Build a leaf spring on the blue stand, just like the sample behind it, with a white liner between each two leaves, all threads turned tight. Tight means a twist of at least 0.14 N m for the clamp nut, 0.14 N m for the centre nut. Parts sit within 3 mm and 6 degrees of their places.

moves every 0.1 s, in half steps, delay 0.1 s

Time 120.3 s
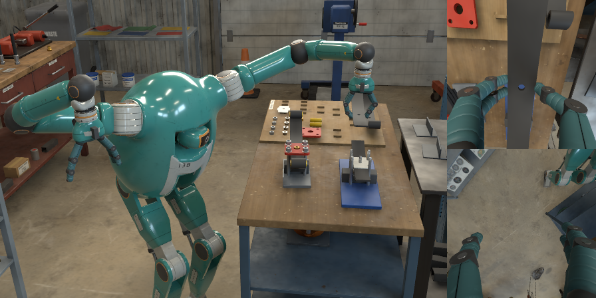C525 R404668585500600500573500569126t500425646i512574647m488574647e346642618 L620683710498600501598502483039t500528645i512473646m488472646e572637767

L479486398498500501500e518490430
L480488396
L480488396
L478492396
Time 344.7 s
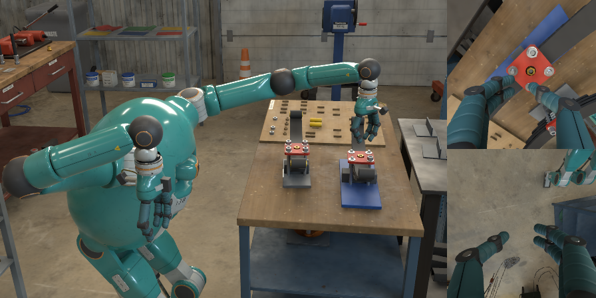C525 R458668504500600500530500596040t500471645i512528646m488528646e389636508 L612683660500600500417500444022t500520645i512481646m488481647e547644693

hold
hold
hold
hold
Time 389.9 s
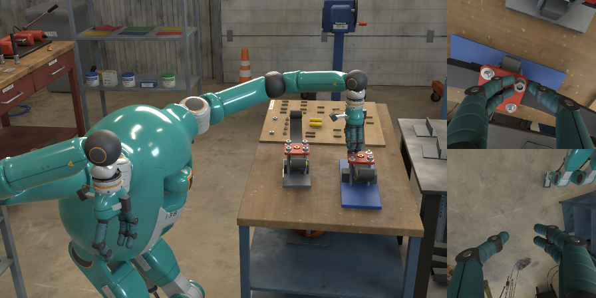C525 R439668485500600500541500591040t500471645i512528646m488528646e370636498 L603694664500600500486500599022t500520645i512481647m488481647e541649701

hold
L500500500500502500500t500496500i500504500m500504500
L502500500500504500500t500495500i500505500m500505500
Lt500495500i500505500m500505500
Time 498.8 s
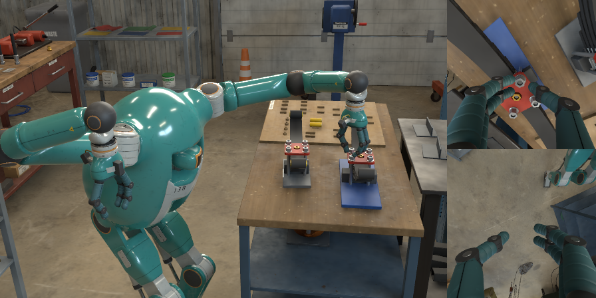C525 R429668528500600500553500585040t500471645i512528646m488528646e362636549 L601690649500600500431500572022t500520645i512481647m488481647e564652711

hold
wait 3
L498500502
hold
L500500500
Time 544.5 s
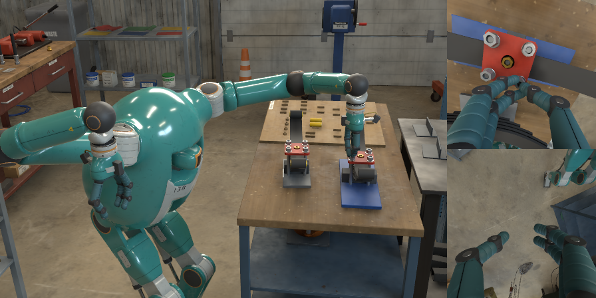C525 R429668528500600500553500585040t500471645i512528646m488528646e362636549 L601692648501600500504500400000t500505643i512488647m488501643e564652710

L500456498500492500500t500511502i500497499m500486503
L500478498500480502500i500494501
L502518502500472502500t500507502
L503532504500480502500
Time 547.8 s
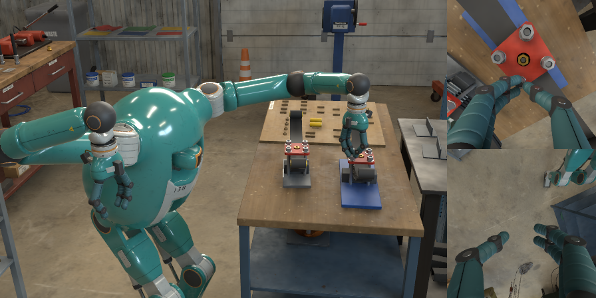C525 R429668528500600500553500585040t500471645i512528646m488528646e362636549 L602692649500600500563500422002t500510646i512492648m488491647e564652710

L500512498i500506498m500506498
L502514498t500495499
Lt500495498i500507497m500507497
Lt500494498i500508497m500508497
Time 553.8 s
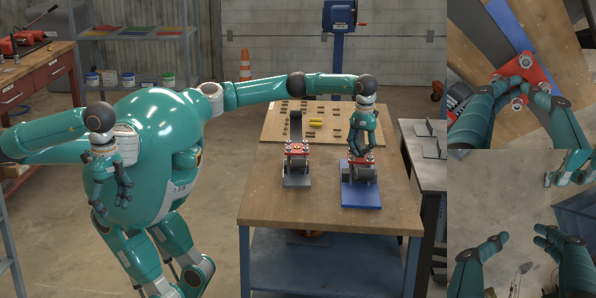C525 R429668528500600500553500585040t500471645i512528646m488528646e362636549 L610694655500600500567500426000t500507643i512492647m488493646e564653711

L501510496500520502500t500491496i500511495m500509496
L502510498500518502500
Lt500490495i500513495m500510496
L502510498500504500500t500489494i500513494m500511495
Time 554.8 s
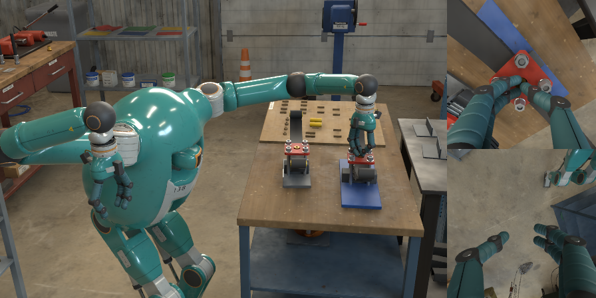C525 R428668528500600500553500585040t500471645i512528646m488528646e362636549 L610694654500600500557500418000t500506643i512492647m488493646e564653710

L502510498500526500500t500483491i500518491m500515493
L502510498500532500500
L502510498500532502500t500482490i500519491m500516492
L502510498500520502500
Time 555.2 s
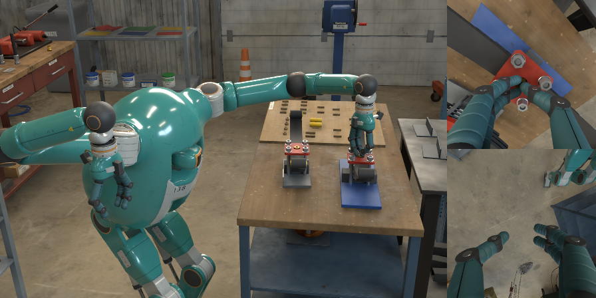C525 R428668528500600500553500585040t500471645i512528646m488528646e362636549 L610694654501600500543500410000t500506643i512492647m488493646e564653710

L502510498500508500500t500481488i500520489m500517491
hold
Lt500479488i500522489m500519491
hold
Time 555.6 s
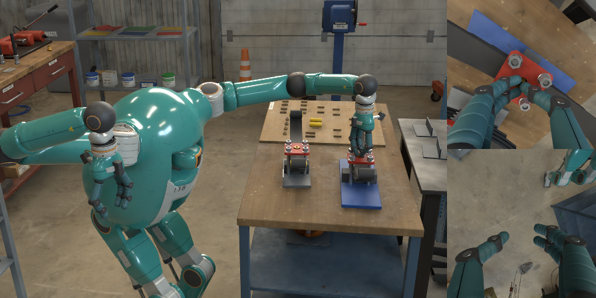C525 R428668528500600500553500585040t500471645i512528646m488528646e362636549 L610694654500600500536500407000t500506644i512492647m488493646e564653710

Lt500478486i500523488m500520489
hold
L502510498500508500500
L502510498500512500500
L502510498500510500500
hold
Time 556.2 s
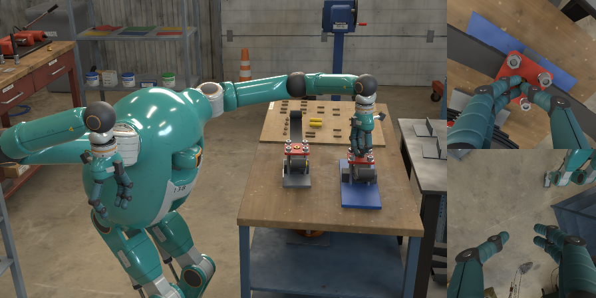C525 R428668528500600500553500585040t500471645i512528646m488528646e362636550 L610694654501600500532500405000t500506643i512491647m488493646e564653710

hold
L500506498500500500500t500478487i500523488m500519490
L500502498t500485491i500516491m500513493
L500498498500500500500t500498498i500504497m500502498
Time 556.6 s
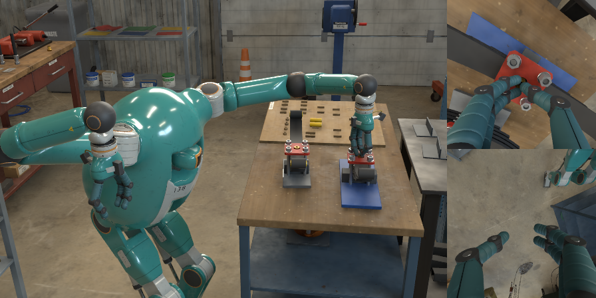C525 R429668528500600500553500585040t500471645i512528646m488528646e362636550 L610694654501600501532500405000t500506643i512491647m488493646e564653710

L500494498t500508501i500495499m500493500
L500492498t500510503i500494500m500492501
Lt500510503i500493501m500491502
Lt500504502i500496501m500496501
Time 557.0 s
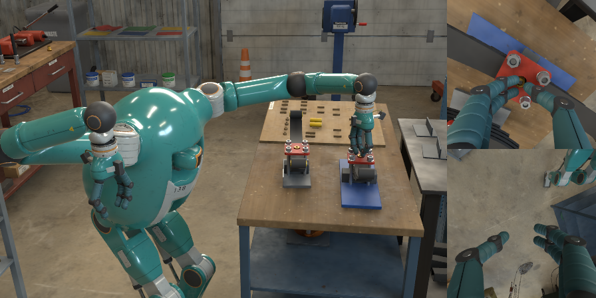C525 R429668528500600500553500585040t500471645i512528646m488528646e362636550 L609693654501600501531500405010t500514645i512487646m488487646e564653710

Lt500501500i500499500m500499500
L500498500
L500480500
L495460497500494500500
L477462483500476500500e499478492
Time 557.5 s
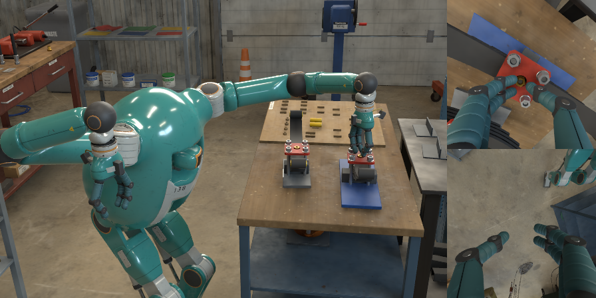C525 R429668528500600500553500585040t500471645i512528646m488528646e362636549 L610691654501600501531500405014t500516646i512485647m488485647e564652710

L460478473500458502500
L464506477498460502500
L478528485498472502500
L489532493500486500500
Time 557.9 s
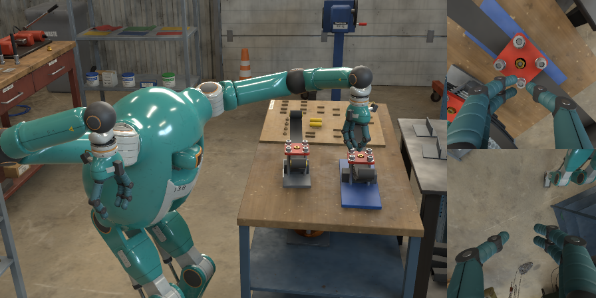C525 R429668528500600500553500585040t500471645i512528646m488528646e362635550 L603687650500600500553500415014t500516646i512485647m488485647e564650709

L495524497500496500500
hold
L500504500
hold
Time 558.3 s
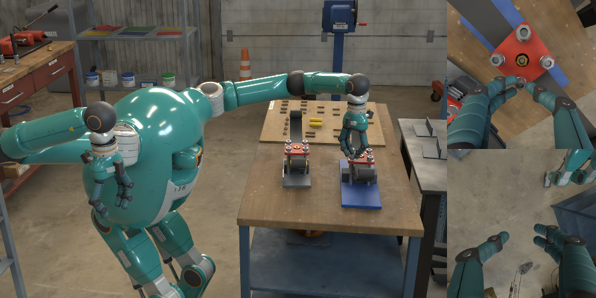C525 R429668528500600500553500585040t500471645i512528646m488528646e362635550 L602692649500600500558500419014t500516646i512485647m488485647e564652710

hold
hold
L500500500500502500500t500495500i500505500m500505500
L500500500500506500500
Lt500495500i500505500m500505500
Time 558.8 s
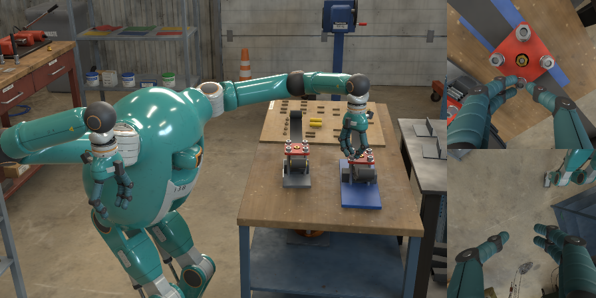C525 R429668528500600500553500585040t500471645i512528646m488528646e362635550 L602692649500600500558500418012t500515646i512486647m488486647e564652710

Lt500500499i500505500m500506500
Li500505500m500506500
Li500505500m500507500
Lt500494498i500504498m500505497
Lt500493498m500505497
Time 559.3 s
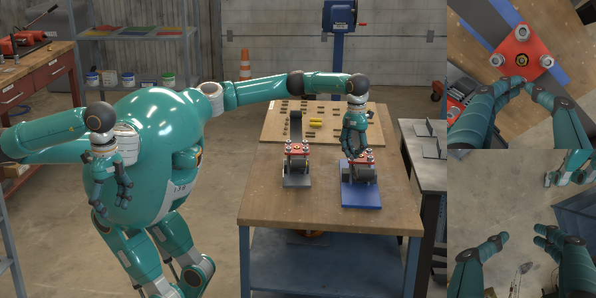C525 R429668528500600500553500585040t500471645i512528646m488528646e362635550 L602692649500600500556500417005t500513645i512493647m488491648e564652710

L502508498m500505497
L502514498t500495499i500503499
Li500504498m500506497
Lt500496499i500505498m500507497
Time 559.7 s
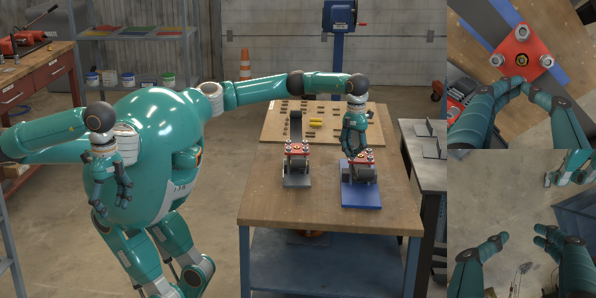C525 R429668528500600500553500585040t500471645i512528646m488528646e362635550 L602692649500600500556500417000t500507643i512494646m488491647e564652710

Lm500508497
Lt500495498i500506497
L502514500500502502500i500507497m500509496
L502514500500508502500t500494497i500508497m500510496
L502514500502514500500
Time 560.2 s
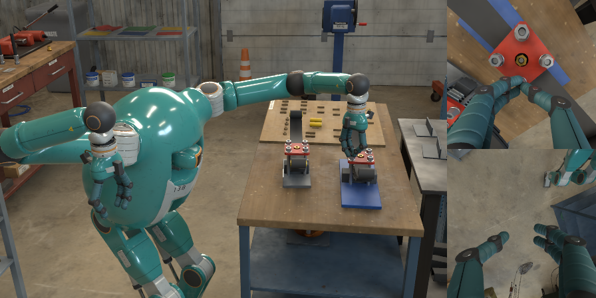C525 R428668528500600500553500585040t500471645i512528646m488528646e362635550 L602692649500600499555500416000t500507643i512493646m488491647e564652710

L502514498502518500500t500492496i500509496m500511495
L502514500500518502500
L502514500500512502500t500490496i500511496m500512495
hold
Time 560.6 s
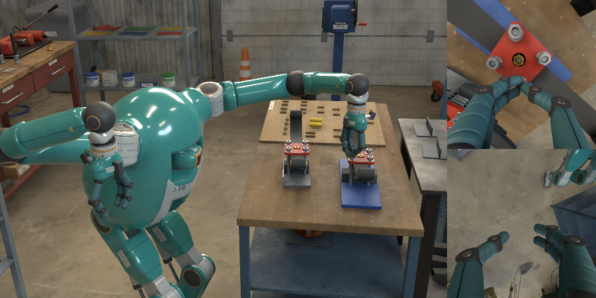C525 R428668528500600500553500585040t500471645i512528646m488528646e362635550 L602692649500600499545500411000t500507643i512493646m488491647e564652710

Lt500489495i500512495m500513494
hold
Lt500487494i500514494m500515493
hold
L502514500t500486493i500514493
L502508500t500492496i500509496m500511495
L500502502500500500500t500501500i500500499m500501498
L500498502t500508502i500493500m500495499
L500496500t500510502i500492500m500494499
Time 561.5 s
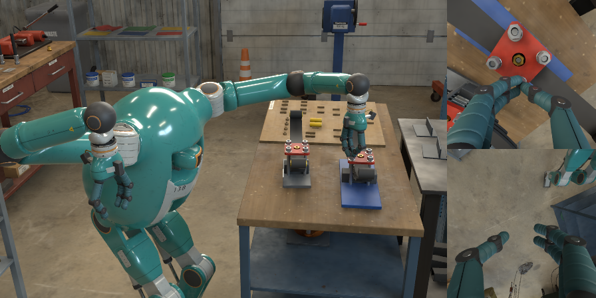C525 R429668528500600500553500585040t500471645i512528646m488528646e362635550 L601692649500600500545500411000t500507643i512493646m488491646e564652710

L502496500t500510503m500493501
Lt500504501m500497501
hold
Lt500499500
L498496500t500504500i500496500m500496500
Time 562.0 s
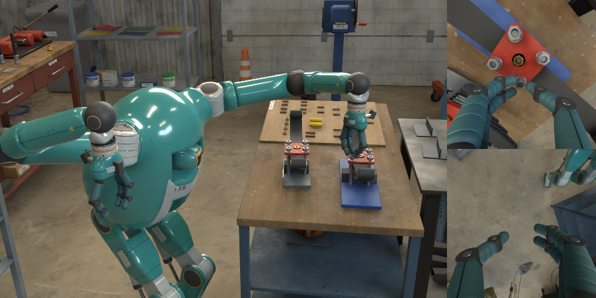C525 R429668528500600500553500585040t500471645i512528646m488528646e362635550 L602691649500600500545500411015t500516646i512485646m488485647e564652710

L499476506t500506500i500494500m500493500
L499456518i500494500m500494500
L497452553
L496458587
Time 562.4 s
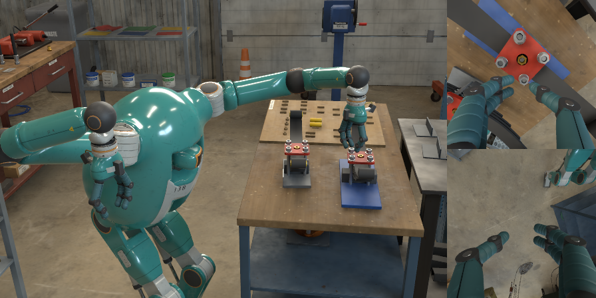C525 R429668528500600500553500585040t500471645i512528646m488528646e362635550 L601685652500600499544499410025t500522646i512480646m488479647e563650711

L496470612
L493480620
L493488622
L493492624500496502500
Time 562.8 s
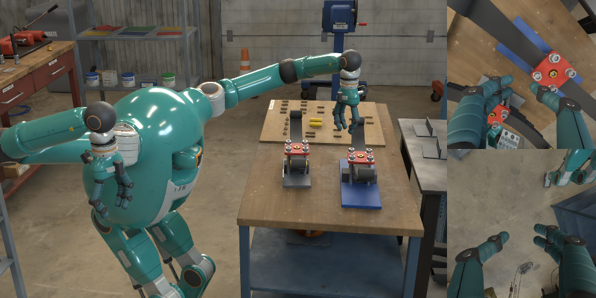C525 R429668528500600500553500585040t500471645i512528646m488528646e362635550 L600679676501600499545499410027t500522646i512478646m488479647e558646729

L493496622500474502500
L493500622502450500500
L493504620504428499500
L493506620506410499500
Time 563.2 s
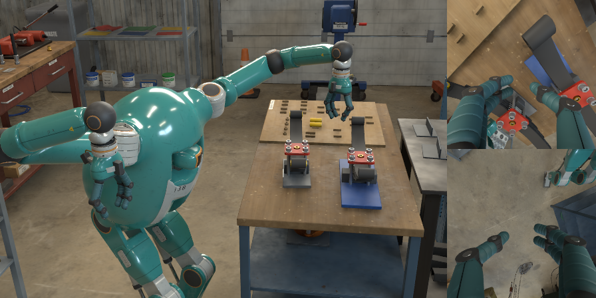C525 R429668528500600500553500585040t500471645i512528646m488528646e362635550 L598678703500600500566500425027t500522646i512478646m488479647e546641748

L493510620506404497500
L493512620503404495500
L493516620503404495500e444478534
L493520620505404495500e451484527
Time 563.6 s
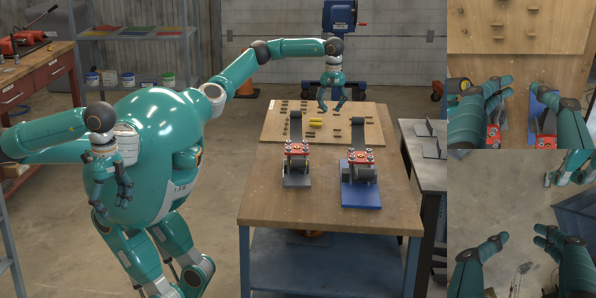C525 R429668528500600500553500585040t500471645i512528646m488528646e362635550 L597681729501600503599499488027t500522646i512478646m488478647e532635759

L493524618505406495500e457484522
L492528616505406493500e462482516
L492536612503404492500e471484510
L493544608503406492500e481492507
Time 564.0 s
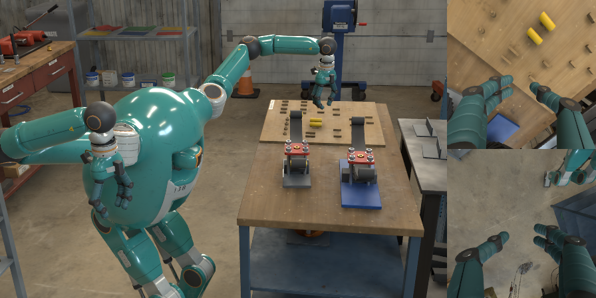C525 R429668528500600500553500585040t500471645i512528646m488528646e362635550 L595687755501600507582495556027t500522646i512478646m488478647e522631764

L493550594505414491500e491498505
L495556577505424493500
L495554553503438493500
L497550535501452494500
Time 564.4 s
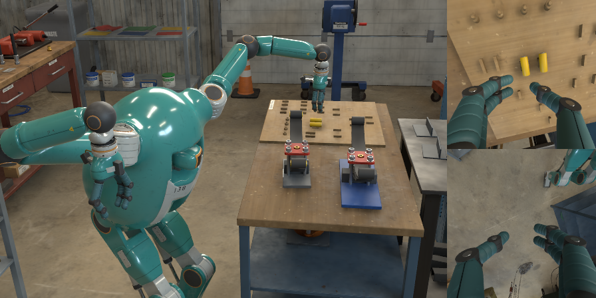C525 R429668528500600500553500585040t500471645i512528646m488528646e362636550 L594698774501600509533491594027t500522646i512478646m488478647e520630765

L499538518501472496500
L499526508
L500514500
hold
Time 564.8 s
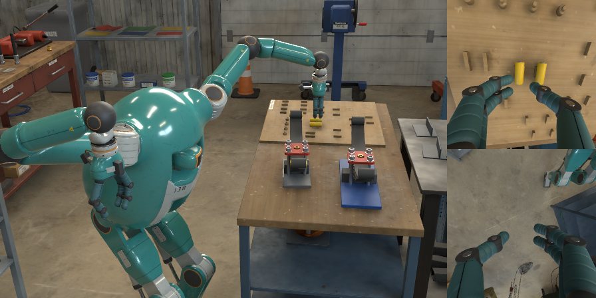C525 R429668528500600500553500585040t500471645i512528646m488528646e362636550 L594706777502599510516490598027t500522646i512478646m488478647e521631764

hold
L500500500
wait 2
L502520498
L504540497
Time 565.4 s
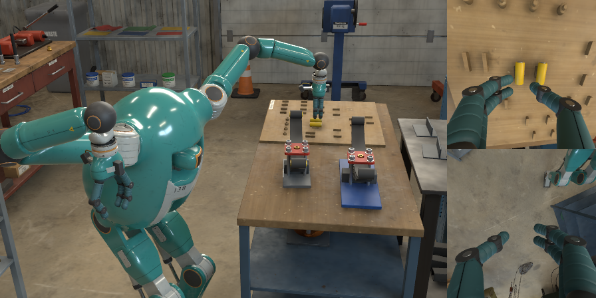C525 R429668528500600500553500585040t500471645i512528646m488528646e362636549 L594706777502599510516490598027t500522646i512478646m488478647e521631764

L504546497
L500540502
L500528502
L500520502
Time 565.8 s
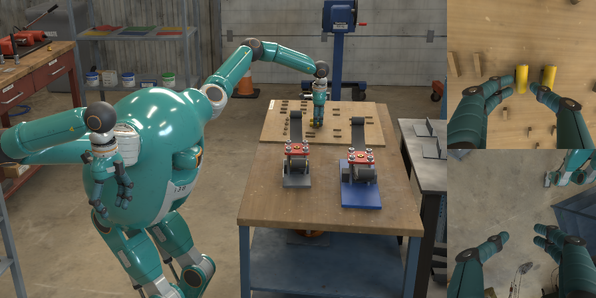C525 R429668528500600500553500585040t500471645i512528646m488528646e362636549 L595716777501599510516490598027t500522646i512478646m488478647e524633764

hold
hold
L500500500
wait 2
Lt500494500i500505500m500505500
hold
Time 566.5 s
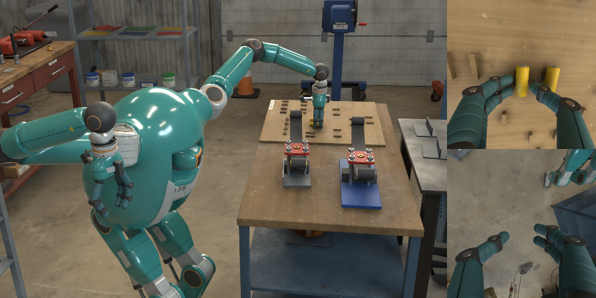C525 R429668528500600500553500585040t500471645i512528646m488528646e362636549 L595717777502599510516490598027t500522646i512478646m488478647e524633763

Lt500494500m500506500
Li500505500m500506500
Lt500500499i500500501m500503500
Lt500495498i500502499m500503499
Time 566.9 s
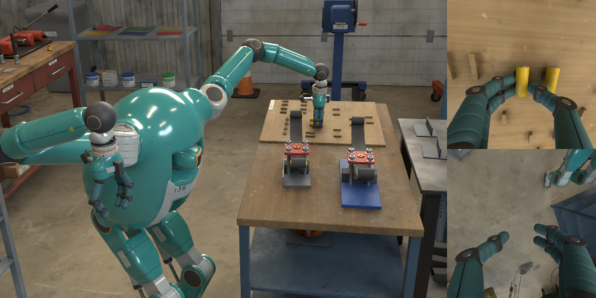C525 R429668528500600500553500585040t500471645i512528646m488528646e362636549 L595717777502599510516490598018t500517646i512483647m488483647e524633763

Lt500491497i500505498m500505498
Lt500488496i500507497m500507497
hold
Li500507497m500508496
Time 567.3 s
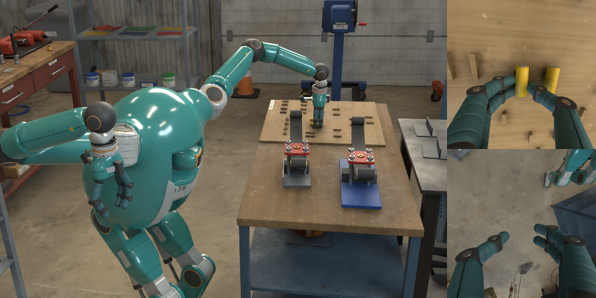C525 R429668528500600500553500585040t500471645i512528646m488528646e362636549 L595717777502599510516490598016t500516645i512483646m488484647e524633763

Li500507498
Lm500508497
hold
L500488498
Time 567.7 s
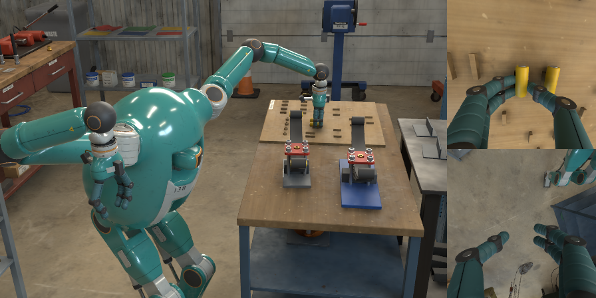C525 R429668528500600500553500585040t500471645i512528646m488528646e362636549 L595717777502599510516490598015t500516645i512484646m488484646e524633763

L501466494500504500500
L503450481500524500500
L503448461502556502500e479490509
L505450449502580502500e477492509
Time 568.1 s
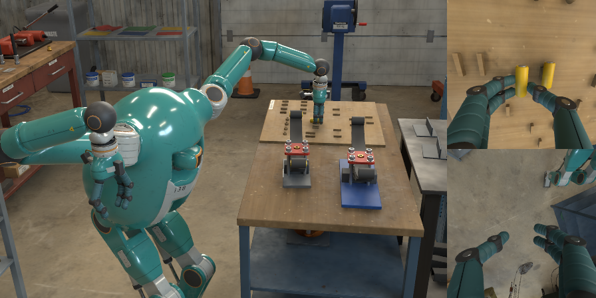C525 R429668528500600500553500585040t500471645i512528646m488528646e362636549 L595711775503599510524490597015t500516645i512484646m488484646e522632764

L508450440502592502500e481492507
L505452439502594502500e485496506
L507454434503594504500
L507456434503596504500
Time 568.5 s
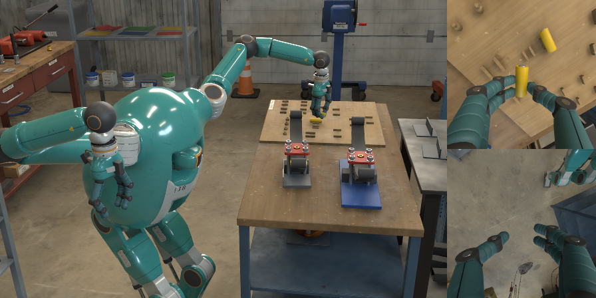C525 R429668528500600500553500585040t500471645i512528646m488528646e362635550 L596700763509599509578488562015t500516645i512484646m488484646e518630765

L509456434503596504500
L509456432503596506500
L508460430503596506500
L508462430503596506500
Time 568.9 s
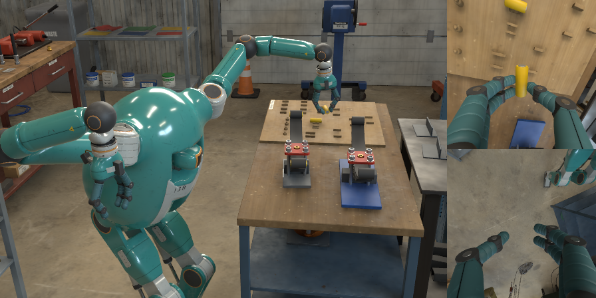C525 R429668528500600500553500585040t500471645i512528646m488528646e362635549 L598690749511599504599489494015t500516645i512484646m488484646e520630765

L508462430503594506500
L508464430503594508500
L508466428503596508500
L510468428503596508500
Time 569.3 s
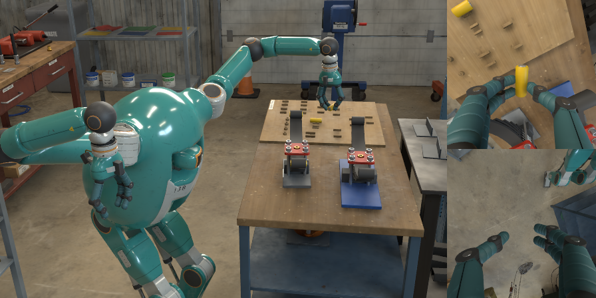C525 R429668528500600500553500585040t500471645i512528646m488528646e362635549 L599682733508600500571494430015t500516645i512484646m488484646e527633762

L510472426503594508500
L508484428503588508500
L507500434503578508500
L505520451503554506500
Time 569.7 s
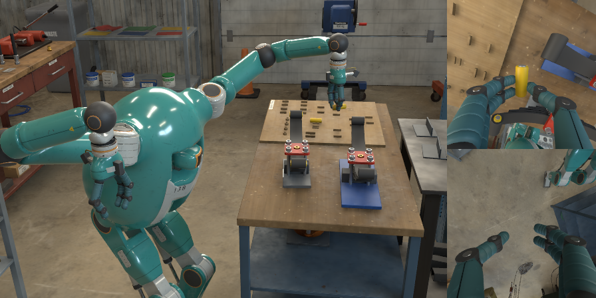C525 R429668528500600500553500585040t500471645i512528646m488528646e362635550 L601676718502600499509499400015t500516645i512484646m488484646e538638755

L503542475502524502500
L499546494500506500500
L498536502
L500520502
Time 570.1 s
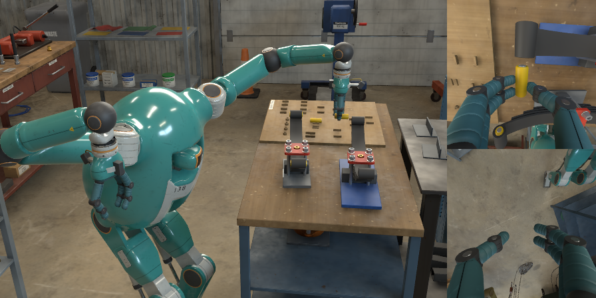C525 R429668528500600500553500585040t500471645i512528646m488528646e362635549 L601683711500600501483500401015t500516645i512484646m488484646e542640752

L500508500
hold
hold
hold
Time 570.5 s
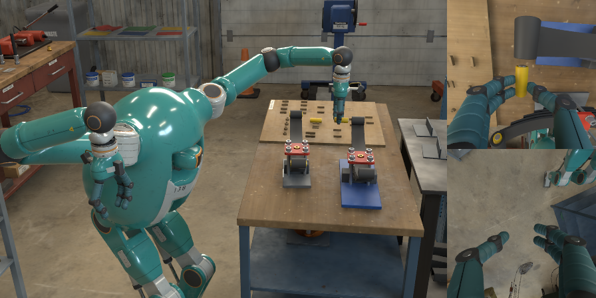C525 R429668528500600500553500585040t500471645i512528646m488528646e362635550 L601686711500600500484500401015t500516645i512484646m488484646e541640752

hold
L502500498
L501500494499500496500
L505500491
L507498495
L510500499
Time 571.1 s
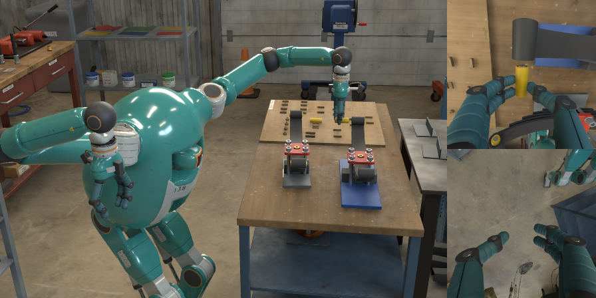C525 R429668528500600500553500585040t500471645i512528646m488528646e362635550 L602686710501600500484500401015t500516645i512484646m488484646e541640752

L512500498
L512500498
L512500498
L512500498
